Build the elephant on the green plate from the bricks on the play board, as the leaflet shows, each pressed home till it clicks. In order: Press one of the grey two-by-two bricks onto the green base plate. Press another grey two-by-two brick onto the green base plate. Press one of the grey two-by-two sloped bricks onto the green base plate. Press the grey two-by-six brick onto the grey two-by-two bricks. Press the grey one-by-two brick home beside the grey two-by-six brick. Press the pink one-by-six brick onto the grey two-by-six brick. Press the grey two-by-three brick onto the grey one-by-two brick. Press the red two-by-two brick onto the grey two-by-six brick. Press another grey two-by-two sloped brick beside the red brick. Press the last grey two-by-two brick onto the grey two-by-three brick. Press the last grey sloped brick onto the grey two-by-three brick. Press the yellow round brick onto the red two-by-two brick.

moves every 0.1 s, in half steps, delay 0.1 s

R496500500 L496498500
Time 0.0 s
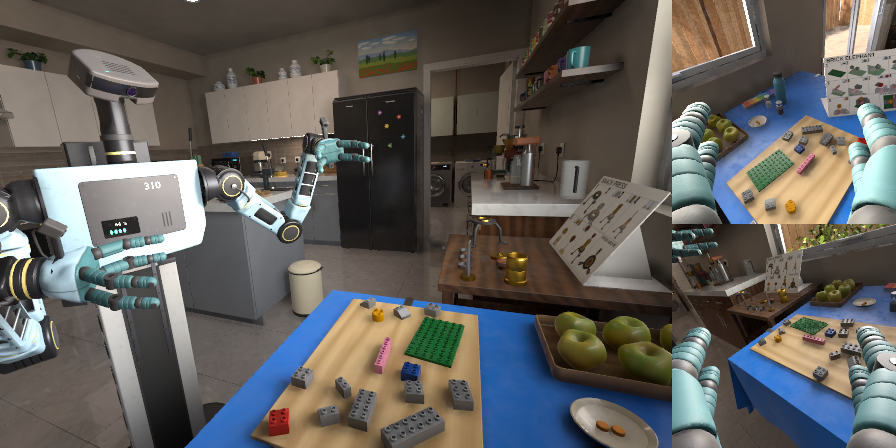C513 R423541368591511540536526410112t519434631i519566631m481566631r481434631e335586390 L503504455537519409407513465112t519566631i519434631m481434631r481566631e451562516

B500501503
B501502509
R498498500 B503505518
B504508528
B505510537
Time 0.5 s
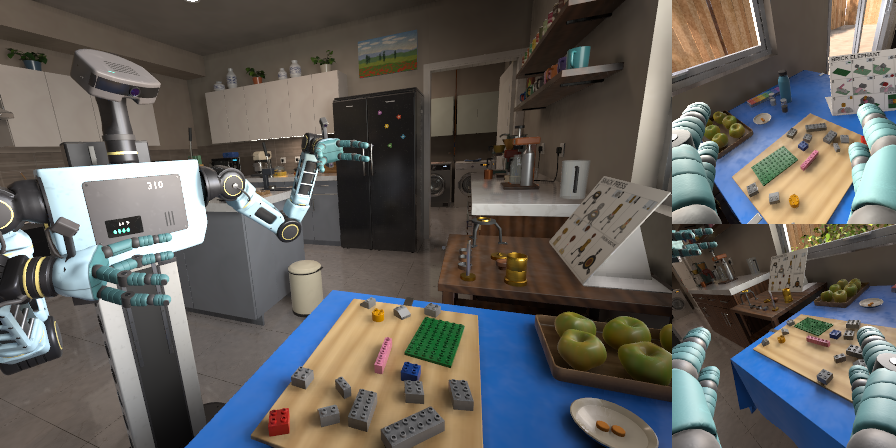C513 R427541371590511543539526412112t519434631i519566631m481566631r481434631e338586390 L504503461541519411409513461112t519566631i519434631m481434631r481566631e450562519

B506512545
B507514552
B508516559
B509518565
B510519570
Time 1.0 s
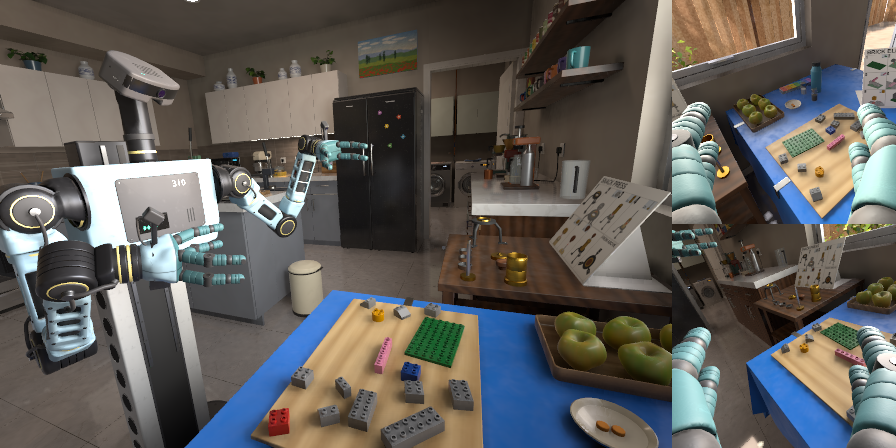C513 R449541388579511560556526421112t519434631i519566631m481566631r481434631e356586389 L507504492557519420418513444112t519566631i519434631m481434631r481566631e443562537

B510520574
B510521577
B510522579
B510522580
B510522580
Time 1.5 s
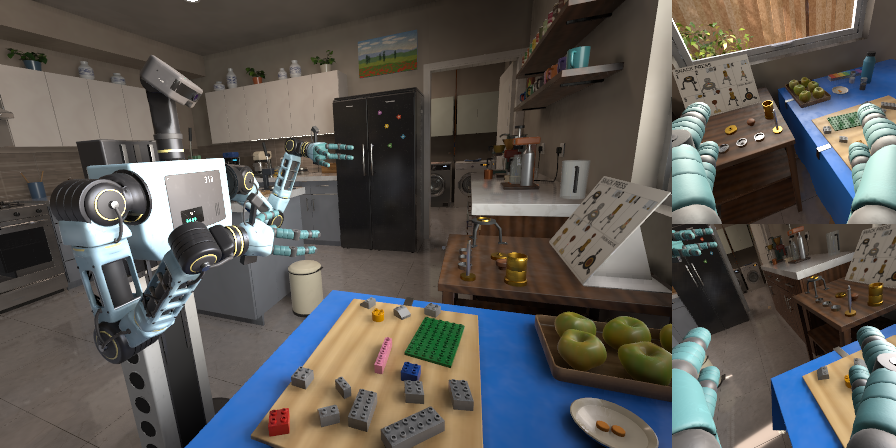C513 R474541421559511580576526441112t519434631i519566631m481566631r481434631e385586395 L500504537578519440438513423112t519566631i519434631m481434631r481566631e426562561

B510521578
B510520576
B510520572
B509519568
B508517563
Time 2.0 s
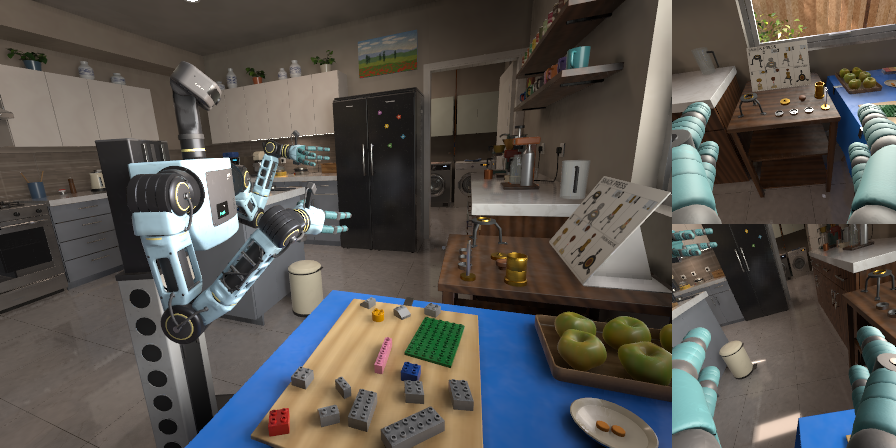C513 R489541459533511594590526465112t519434631i519566631m481566631r481434631e411586409 L480504578592519465462513408112t519566631i519434631m481434631r481566631e402562580

B508515556
B507513549
B506511541
B505509533
B503506524
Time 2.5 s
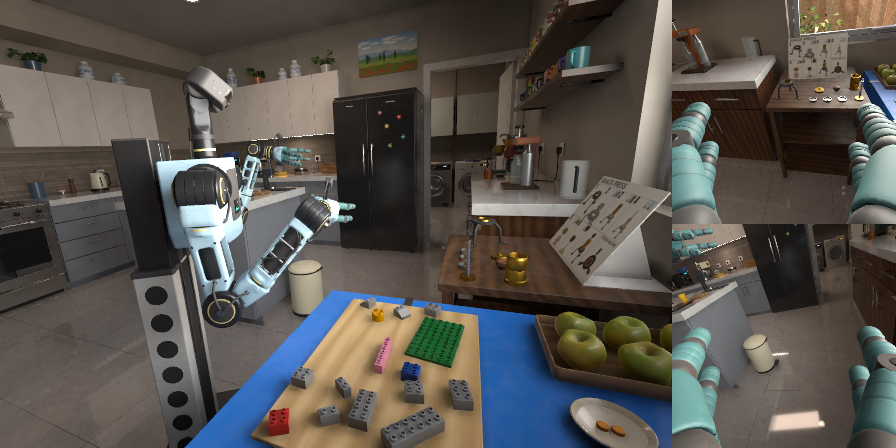C513 R492541487515511598595526483112t519434631i519566631m481566631r481434631e426586423 L460504601597519483481513403112t519566631i519434631m481434631r481566631e382562588

B502504515
hold
hold
hold
hold
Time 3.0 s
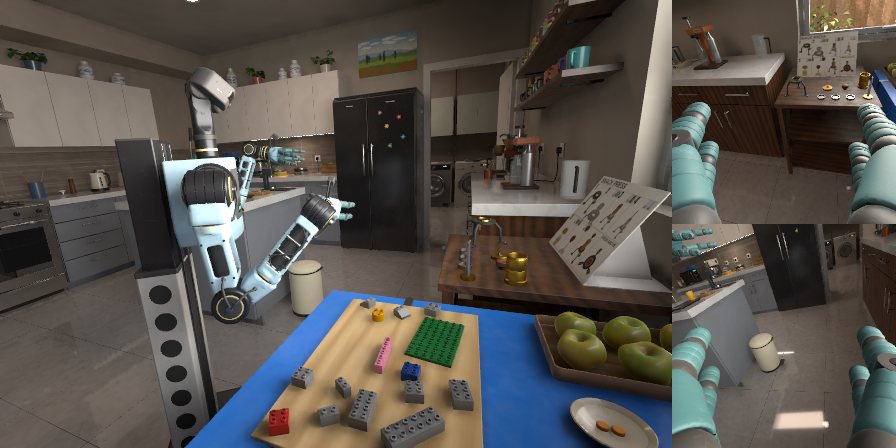C513 R492541492511511599596526487112t519434631i519566631m481566631r481434631e429586427 L456504605597519487484513402112t519566631i519434631m481434631r481566631e377562590

hold
R518510482494506499500t500506500i500494500m500494500r500506500
R540524461488510497500t500512500i500488500m500488500r500512500
R565538438481516496500t500512500
R582548426475520495500t500511500i500489500m500489500r500511500
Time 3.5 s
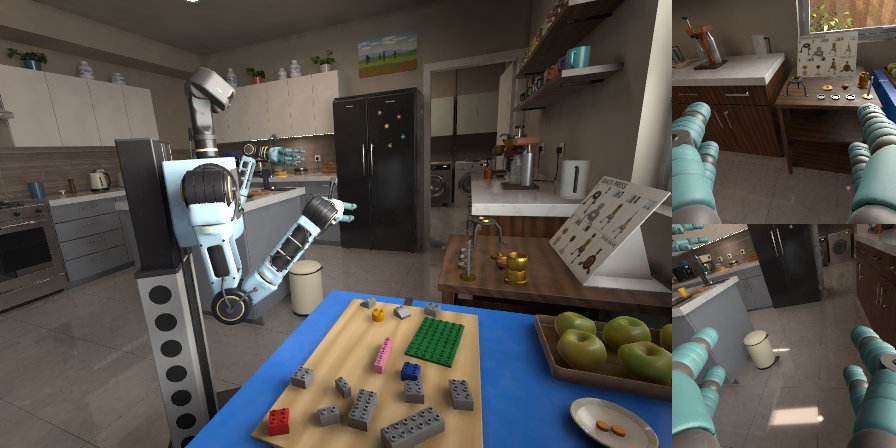C513 R496544489514514598595525483099t519443632i519558632m481558632r481442632e431586426 L456504605597519487484513402112t519566631i519434631m481434631r481566631e377562590

R591552417471524495500t500511500i500489500m500489500r500511500
R595554415470524497500t500511500i500489500m500489500r500511500
R599556412470524497500t500511500i500489500m500489500r500511500
R601558412470524497500t500511500i500490500m500490500r500510500e540486463
R601558412470524499500t500511500i500489500m500489500r500511500
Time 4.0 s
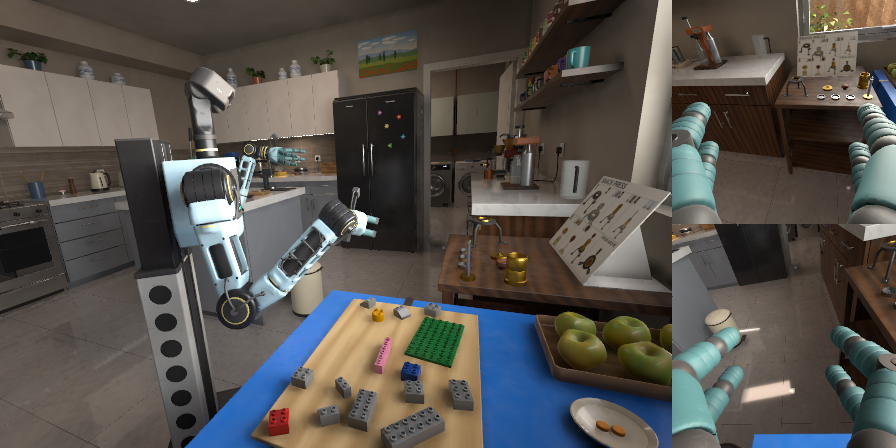C513 R515555473528532590592517465068t519459631i519543632m481543632r481457632e438584417 L456504605597519487484513402112t519566631i519434631m481434631r481566631e377562590

R601558412470524501500t500510500i500489500m500489500r500511500
R601558412468524502500t500505500i500495500m500495500r500505500
R601558412468524502500t500503499i500495499m500495499r500505499
R601558412468524504500t500504499i500495499m500495499r500505499
R601560412470524505500t500510498i500486497m500486497r500514497
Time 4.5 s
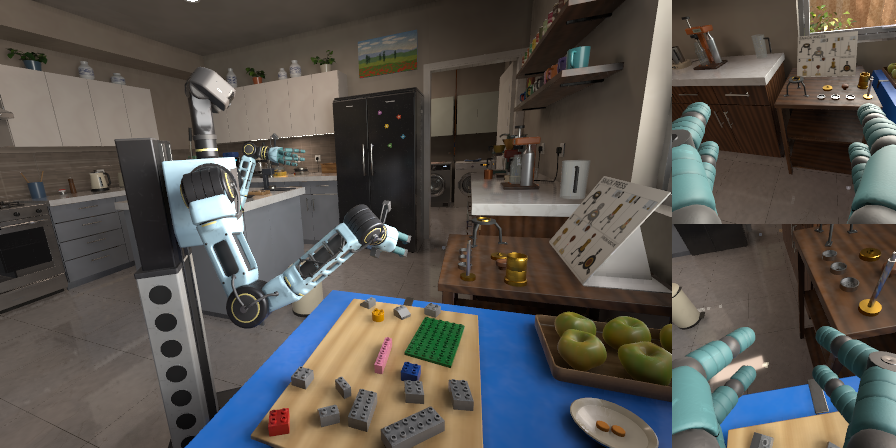C513 R536567456540550577586509449046t519470631i519532631m481532631r481468631e447580410 L456504605597519487484513402112t519566631i519434631m481434631r481566631e377562590

R599562416471522507500t500503500i500496500m500496500r500504500
R594568421471520507500t500497501i500501501m500501501r500499501
R577576435473520507500t500494501i500505501m500505501r500495501
R557584451476516505500
R533582470484512504500
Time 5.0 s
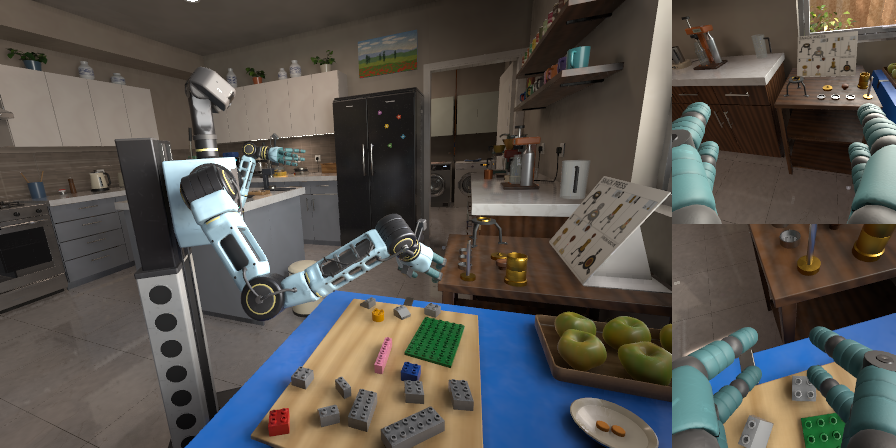C513 R555581441547565560578503437041t519471631i519528631m481528631r481472631e457574405 L456504605597519487484513402112t519566631i519434631m481434631r481566631e377562590

R516572484
R505550491
hold
hold
hold
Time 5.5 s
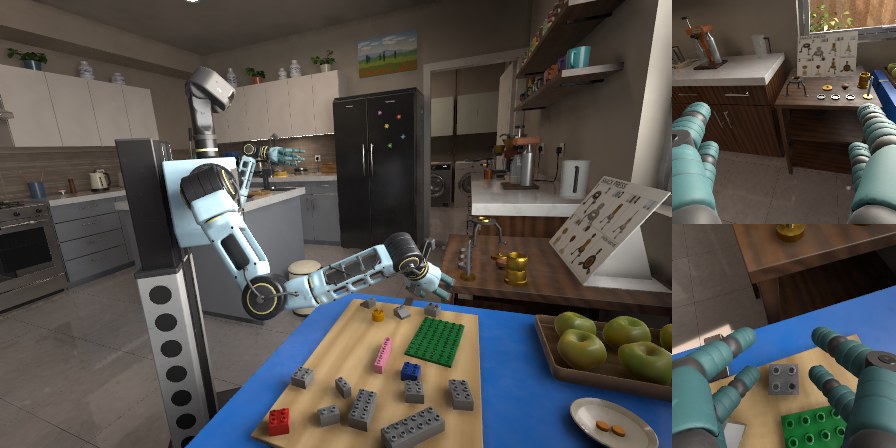C513 R558592438548568555575500434043t519470631i519529631m481529631r481471631e457574406 L456504605597519487484513402112t519566631i519434631m481434631r481566631e377562590

hold
R498500500
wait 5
R496514496
R494528497t500505500i500495500m500495500r500505500
R496536496
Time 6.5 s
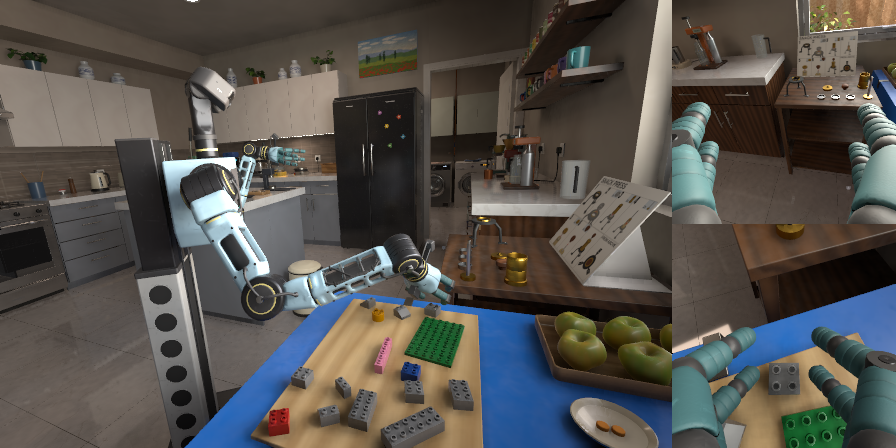C513 R558594438548568555575500434043t519470631i519529631m481529631r481471631e457574406 L456504605597519487484513402112t519566631i519434631m481434631r481566631e377562590

R496534496t500505500i500495500m500495500r500505500
R498524496t500505500i500495500m500495500r500505500
Rt500501500i500499500m500499500r500501500
Rt500508498i500488497m500488497r500512497
Rt500517493i500474489m500473489r500527489
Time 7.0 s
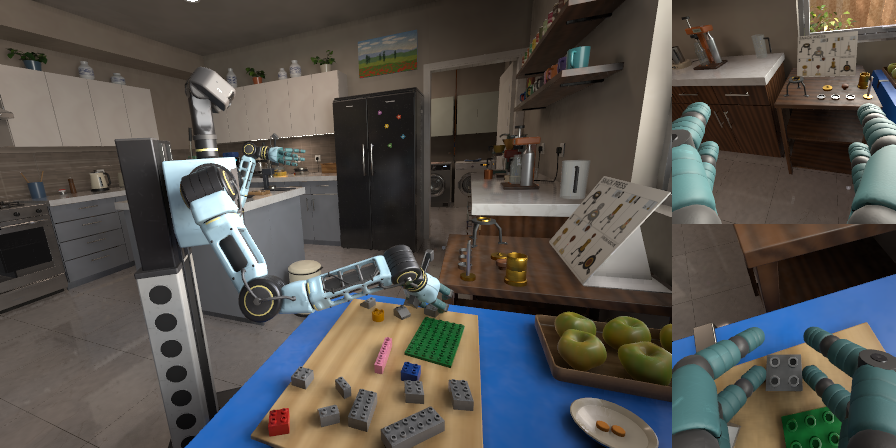C513 R557599437548568555575500434030t519477631i519523631m481523631r481477631e455575406 L456504605597519487484513402112t519566631i519434631m481434631r481566631e377562590

Rt500525488i500463480m500463480r500537480
Rt500516493i500476487m500468484r500532484
Rt500488506i500517508m500500501r500500501
Rt500487506i500519508
R498496498t500491504i500512506
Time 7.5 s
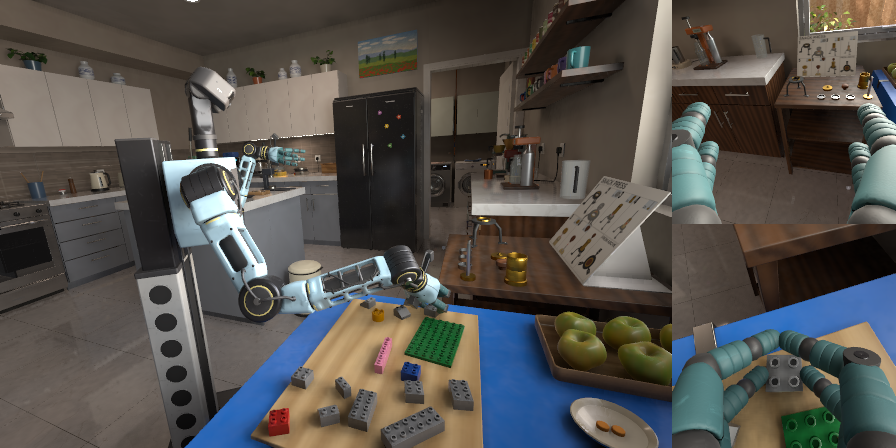C513 R557599437548568555575500434003t519488628i519507626m481522631r481478631e455575406 L456504605597519487484513402112t519566631i519434631m481434631r481566631e377562590

R497476494t500496501i500508502m500496500r500504500
R496456482500498500500t500500501m500495500r500505500
R489448453500492500500i500502501m500494499r500506499
R481454424500486500500m500494499
R474468400500480500500r500507499
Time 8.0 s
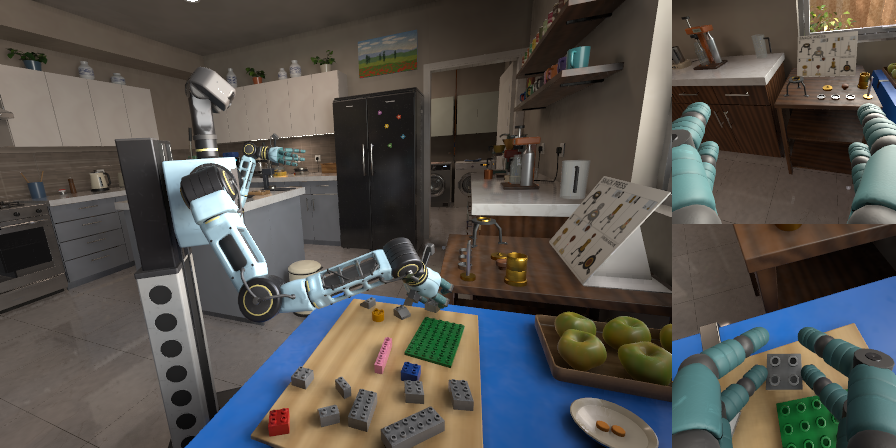C513 R556593433547568556577500436022t519481632i519519631m481522632r481478632e456574404 L456504605597519487484513402112t519566631i519434631m481434631r481566631e377562590

R473482388500478500500t500502499r500506498
R474496392500478500500i500499500m500493498r500507498
R477504404500482500500m500492498r500508498
R481516426500486500500i500499500m500491498r500508498
R486526449500490500500m500490498r500509498
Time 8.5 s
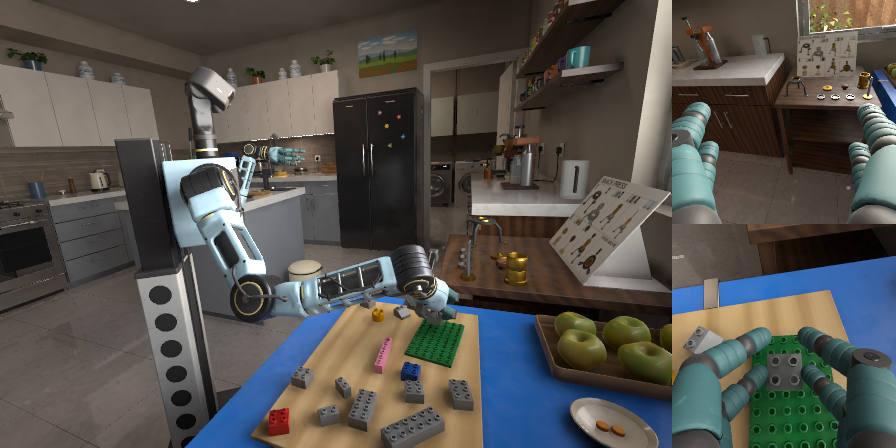C513 R551591413539568562585500447019t519483631i519518631m481522632r481478632e456569394 L456504605597519487484513402112t519566631i519434631m481434631r481566631e377562590

R491522471m500489497r500510497
R494514487m500489497r500511497
Rm500488496r500512497
Rm500487496
Rr500513496
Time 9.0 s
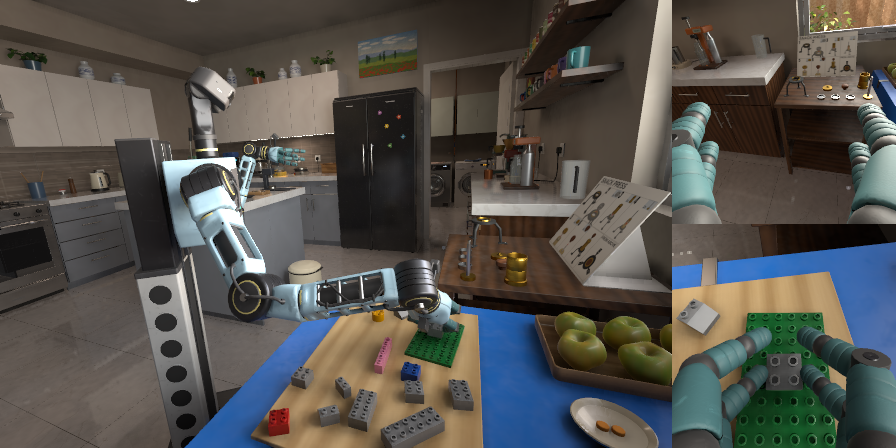C513 R550595408537568563586500450019t519483631i519518631m481521632r481478632e457568392 L456504605597519487484513402112t519566631i519434631m481434631r481566631e377562590

Rt500502500i500495499m500490497r500510497
Rt500509497i500485494m500481493r500519493
Rt500516493i500474487m500470486r500530486
Rt500517491i500473485m500466482r500534482
Rt500493503i500510504m500495499r500506499
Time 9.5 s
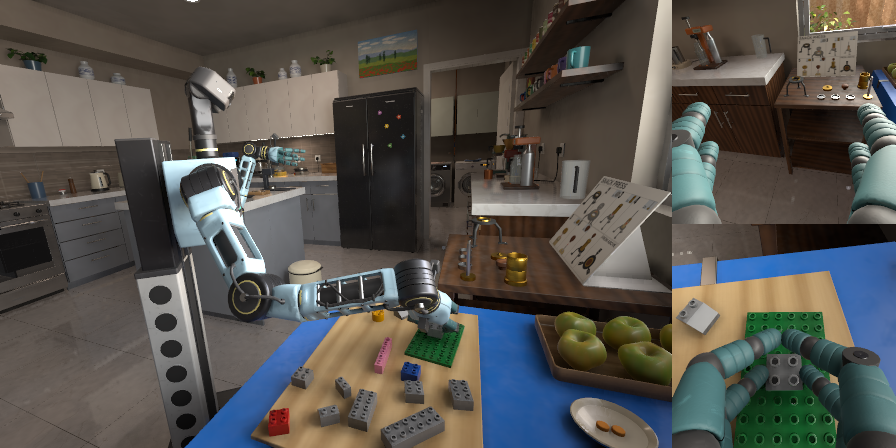C513 R550595408537568563586500449000t519492627i519503626m481521632r481479632e456568392 L456504605597519487484513402112t519566631i519434631m481434631r481566631e377562590

Ri500513506m500494499r500506499
Rm500493499r500508499
Rm500491498r500509498
Rm500489498r500511498
Rm500488497r500512497
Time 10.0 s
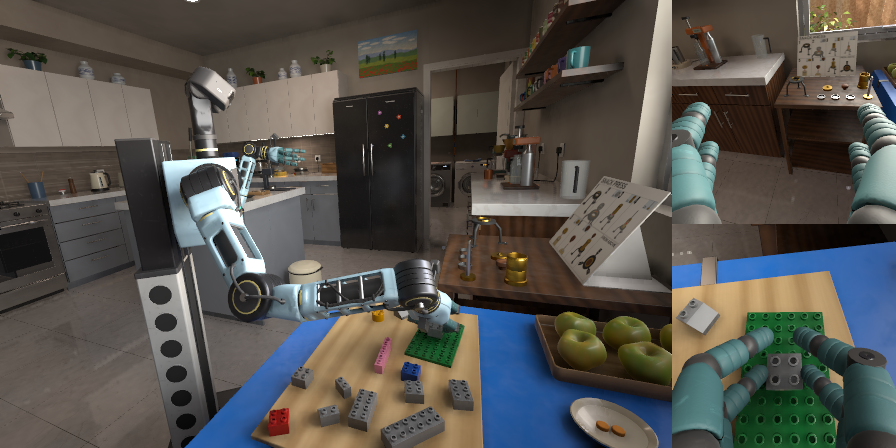C513 R550595408537568563586500449015t519484631i519515631m481522633r481478633e456568392 L456504605597519487484513402112t519566631i519434631m481434631r481566631e377562590

Rm500487497r500513497
R498500498m500486496r500514496
R498504496m500485496r500515496
R498506496m500484495
R498508496m500483495r500516495
R498508498m500482494r500517494
R498508500500502500500m500481494r500518494
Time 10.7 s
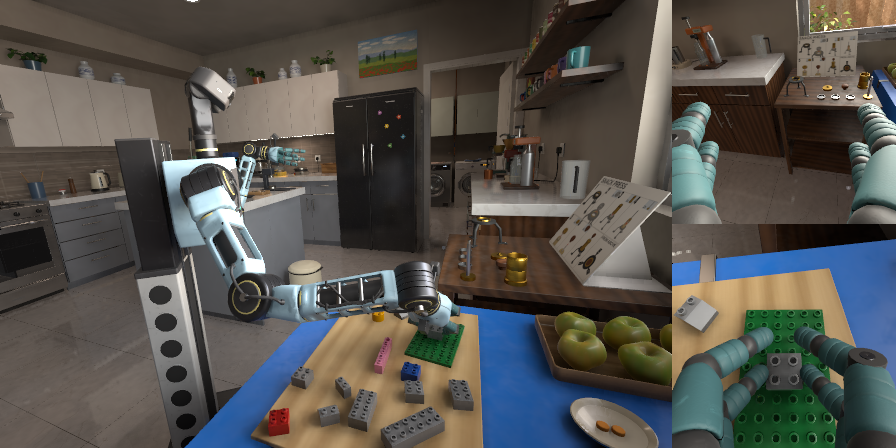C513 R550596408537568563586500450015t519484631i519516631m481521633r481479633e456568392 L456504605597519487484513402112t519566631i519434631m481434631r481566631e377562590

R500510500m500481493r500519493
R500510500m500480493r500520493
R500512500m500479492r500521492
R500516502m500478492r500522492
R500518502m500477491r500523491
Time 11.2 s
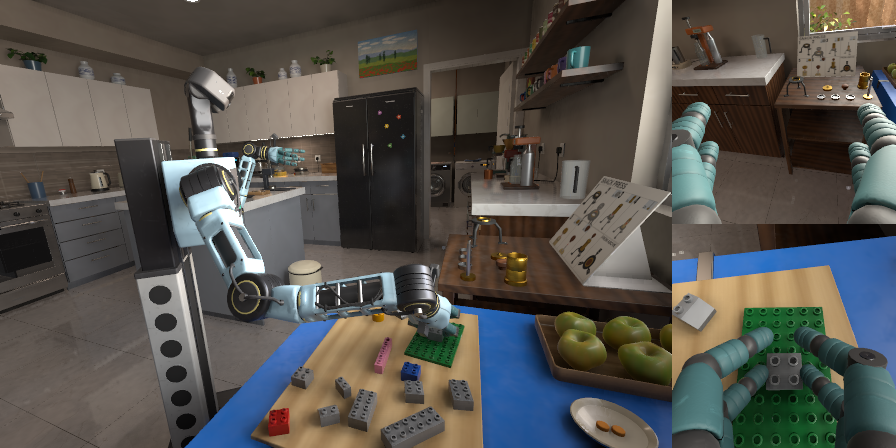C513 R550597408538568563586500449015t519484631i519516631m481521632r481479632e456568393 L456504605597518487484513402112t519566631i519434631m481434631r481566631e377562590

R500520502m500476490
R500518502r500524490
Rm500475490r500525490
Rm500474489r500526489
Rm500473489r500526489
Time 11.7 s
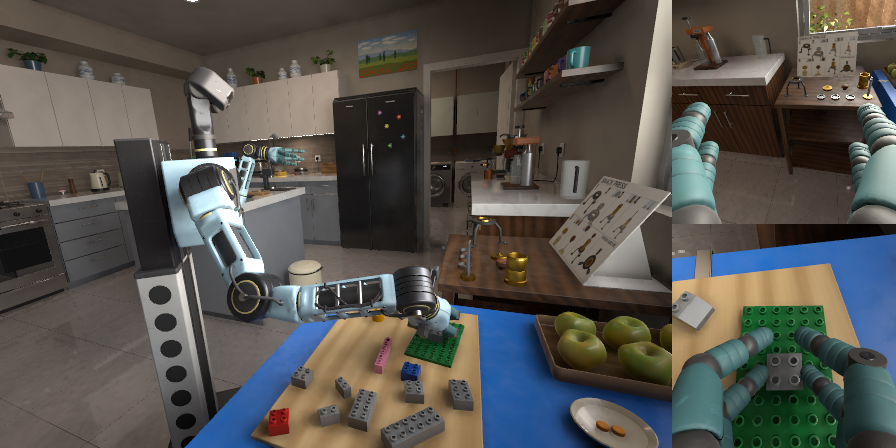C513 R550598408538568562586499449015t519484631i519516631m481521632r481480632e456568393 L456504605597518487484513402112t519566631i519434631m481434631r481566631e377562590

Rm500472488r500527489
Rr500528488
Rm500471487r500529488
R500512500t500487500i500513500m500483491r500516491
R500504500t500476500i500524500m500496494r500503495
R500500500m500499495r500500496
Rm500502497r500497498
R498496498m500505499r500494499
Rm500508501r500491501
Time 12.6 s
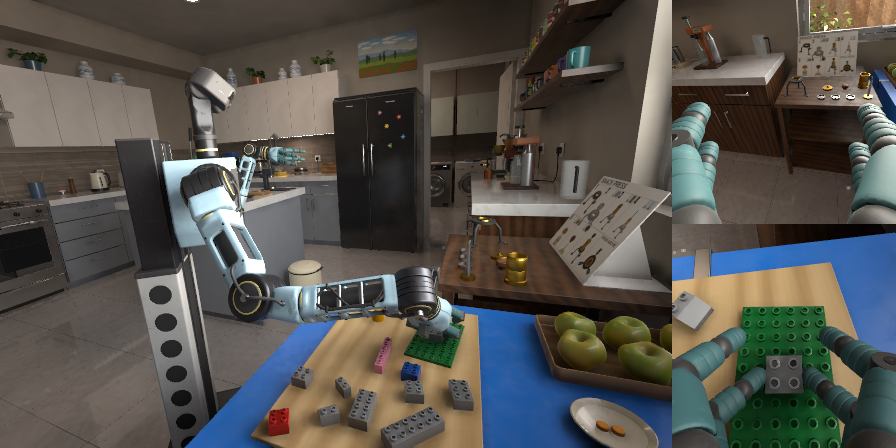C513 R551598408537569563586500449059t519461631i519537631m481523628r481477629e456568393 L456504605597519487484513402112t519566631i519434631m481434631r481566631e377562590

Rm500512502r500488502
Ri500501500m500513503r500488502
Rm500511502r500490502
hold
hold
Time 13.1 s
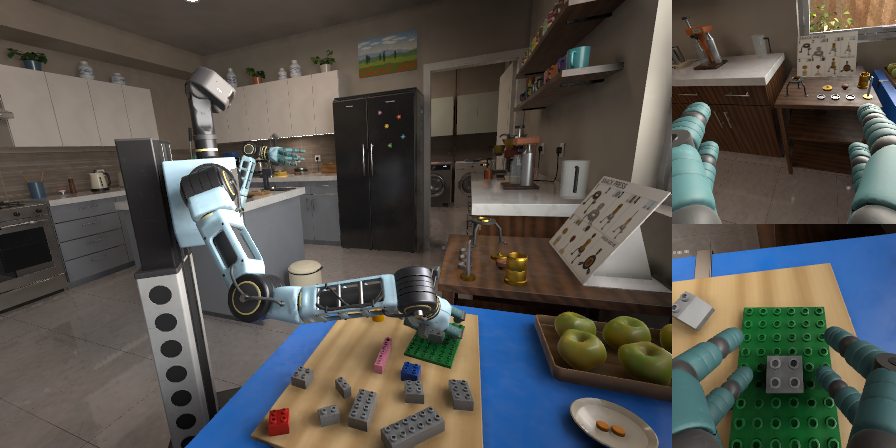C513 R550598408537568563586500449063t519460631i519539631m481537630r481463630e456568393 L456504605597519487484513402112t519566631i519434631m481434631r481566631e377562590

R483476494
R464454488500498500500t500505500i500494500m500495500r500505500
R431452476498496500500i500490500r500510500
R399464463496496502500t500505500i500495500m500495500r500505500
R374480454496494502500t500505500i500495500m500495500r500505500
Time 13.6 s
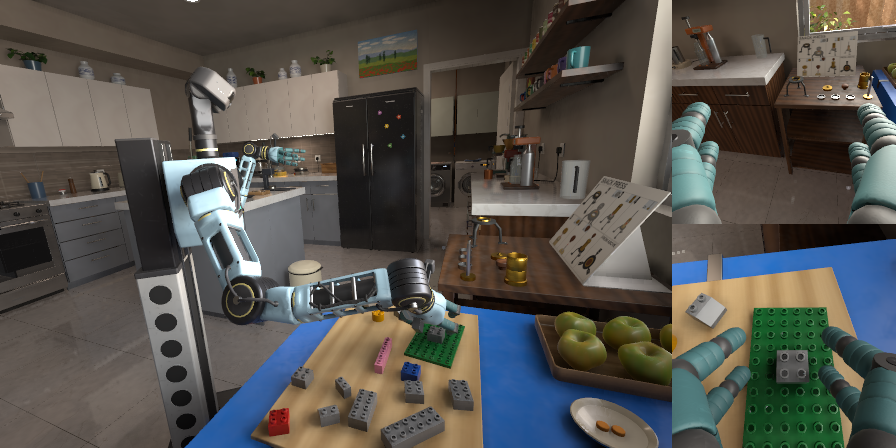C513 R546593406537568563586500449056t519464631i519536631m481537631r481464631e452569391 L456504605597519487484513402112t519566631i519434631m481434631r481566631e377562590

R361490450496494504500t500505500i500497500m500495500r500504500e397522482
R357494448494492505500m500495500
R355498448494492505500t500507499i500488498m500489499r500512498
R355498448494492505500t500501500i500499500m500498500r500501500e383494481
R353498446494492505500e374476472
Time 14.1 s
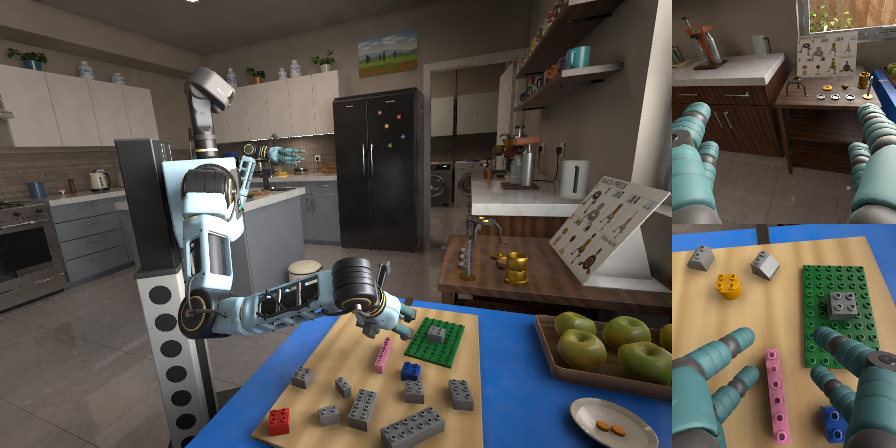C513 R520590397534571561588499452043t519470631i519529631m481530631r481471631e432573387 L456504605597519487484513402112t519566631i519434631m481434631r481566631e377562590

R355498446494492505500e374466474
R357498448496492504500i500502500e377460480
R368498453496492504500e388456489
R380502457496494504500e405462499
R404510467496494504500
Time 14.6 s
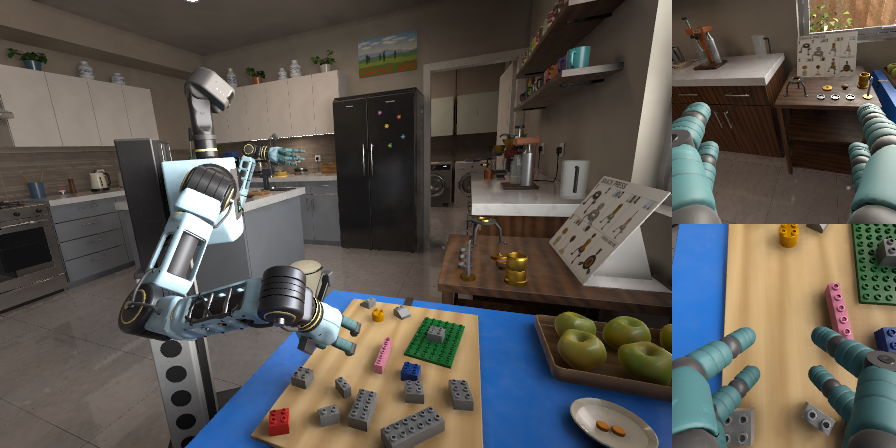C513 R492590386531574560590499455043t519470631i519529631m481529631r481471631e407568383 L456504605597519487484513402112t519566631i519434631m481434631r481566631e377562590

R427518474
R456516483
R477510491
hold
hold
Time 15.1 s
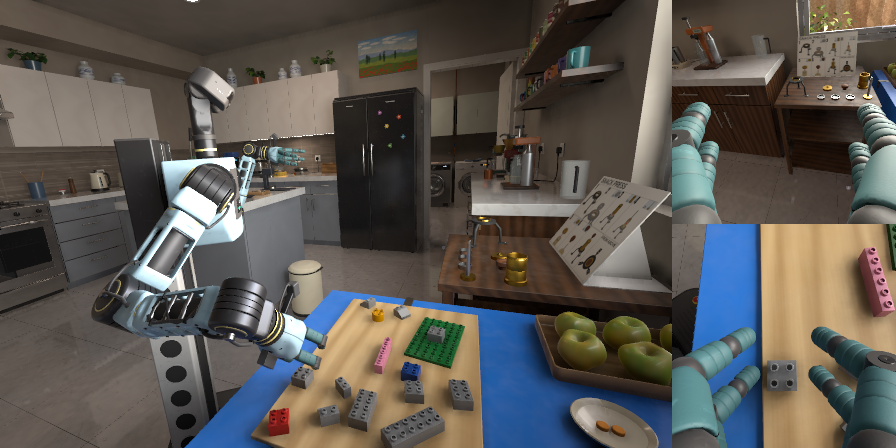C513 R478592381528575560591500457043t519470631i519529631m481529631r481471631e397565385 L456504605597519487484513402112t519566631i519434631m481434631r481566631e377562590

hold
hold
R500516500
R500530502t500505500i500495500m500496500r500505500
R500538502
R500538500t500505500i500495500m500496500r500505500
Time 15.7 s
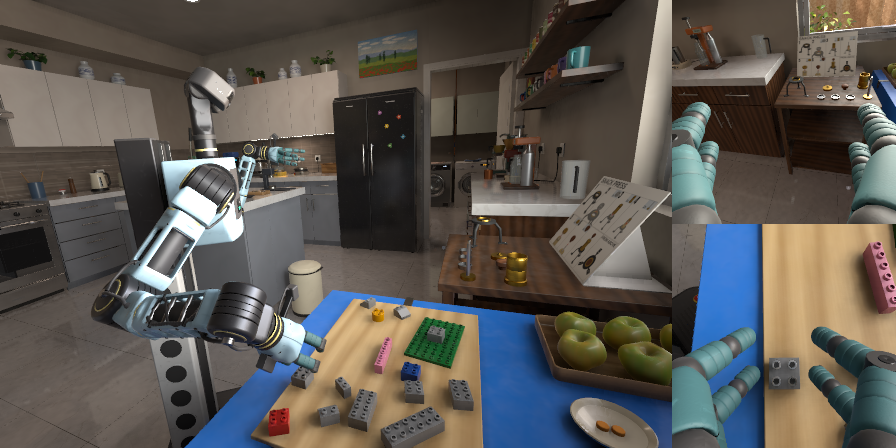C513 R478595381528575560591500458042t519471631i519529631m481529631r481471631e397565385 L456504605597519487484513402112t519566631i519434631m481434631r481566631e377562590

R500526500t500505500i500495500m500496500r500505500
Rt500505500i500495500m500496500r500505500
Rm500496500
Ri500496499m500496500r500505499
Rt500507498i500488496m500487497r500514496
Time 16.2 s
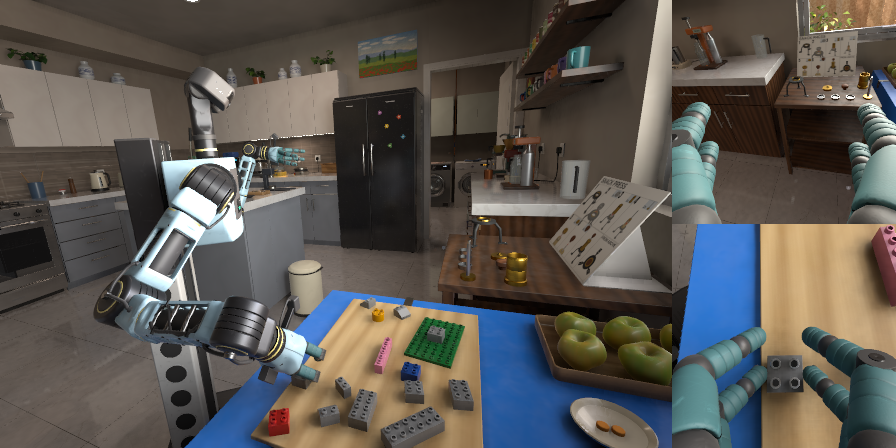C513 R478599381528575560591500458026t519479631i519521631m481524631r481478631e397566386 L456504605597519487484513402112t519566631i519434631m481434631r481566631e377562590

Rt500500501i500500501m500497500r500501500
Rt500499500i500502501m500497500r500501500
hold
Rm500496500
Rt500499500r500502499
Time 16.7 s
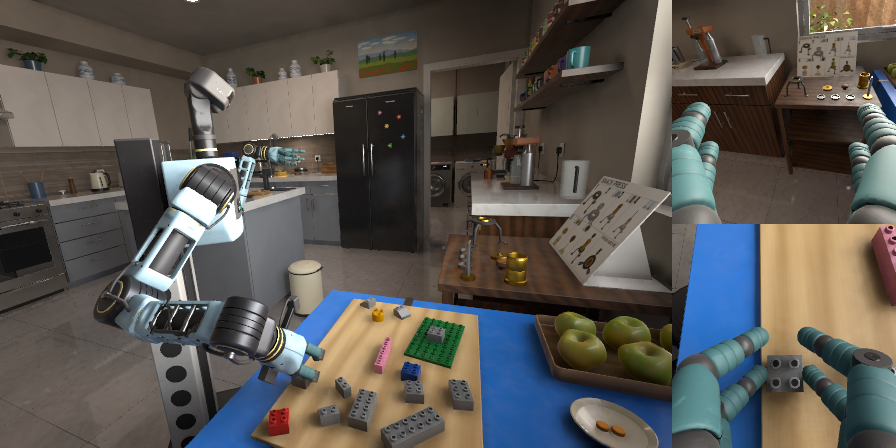C513 R478599381528575560591500458023t519480631i519519631m481523631r481478632e397566386 L456504605597519487484513402112t519566631i519434631m481434631r481566631e377562590

R500502500i500501500m500495499
R502502498m500495499r500503499
Rm500495499
Rm500495499r500504499
R500502500m500495499
Rm500495499r500505499
hold
Rm500494498r500506499
R504488500
R510464503
